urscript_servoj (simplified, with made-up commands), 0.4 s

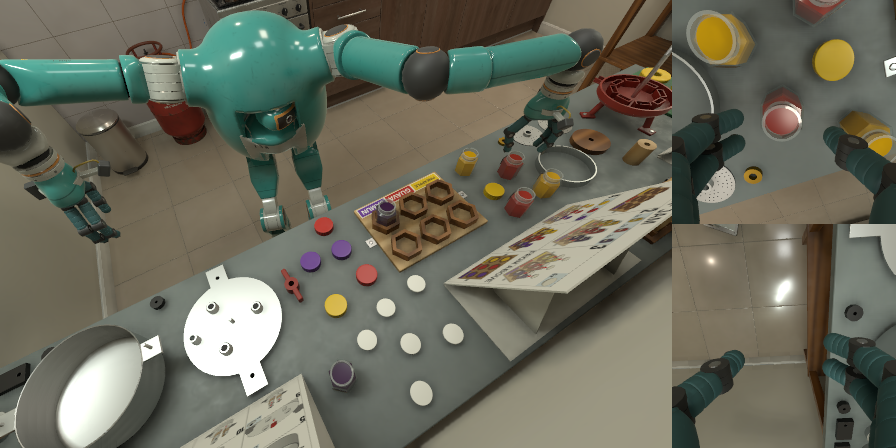R joints 139 99 -93 108 111 -97 22, 454 -358 984, -1 -1 -100, 96 28 -1, 64, tips 0 -41 146, 12 40 147, -12 40 147. L joints 128 42 103 76 -103 -91 -8, 421 631 914, 0 -1 -100, -14 -99 1, 64, tips 0 41 145, 12 -40 147, -12 -40 147. Torso joints 359. Base. Camera 922 56 1464, -57 8 -82, 22 97 -6
right: servoj([2.4201, 1.7232, -1.6209, 1.8840, 1.9355, -1.7011, 0.3814])
right: rq_move(126)
right: set_thumb([0.000, -0.041, 0.146])
right: set_index([0.012, 0.040, 0.147])
right: set_middle([-0.012, 0.040, 0.147])
left: servoj([2.2330, 0.7247, 1.7972, 1.3344, -1.8022, -1.5953, -0.1396])
left: rq_move(126)
left: set_thumb([0.000, 0.041, 0.145])
left: set_index([0.012, -0.040, 0.147])
left: set_middle([-0.012, -0.040, 0.147])
set_torso([0.359])
set_base([0.000, 0.000, 0.0000])

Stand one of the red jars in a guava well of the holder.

right: servoj([2.4200, 1.7215, -1.6208, 1.8833, 1.9355, -1.7016, 0.3811])
right: rq_move(125)
left: servoj([2.2147, 0.7134, 1.8066, 1.3506, -1.7899, -1.5785, -0.1382])
left: rq_move(130)
left: set_thumb([0.000, 0.039, 0.145])
left: set_index([0.012, -0.038, 0.147])
left: set_middle([-0.012, -0.038, 0.147])
